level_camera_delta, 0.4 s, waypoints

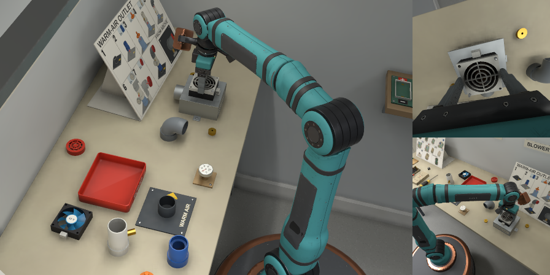R 91 1225 1459, 0 100 0, -23 0 -97, 81. Camera 1326, 6 71 70, 100 -8 0

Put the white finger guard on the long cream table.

R500491500500500500490
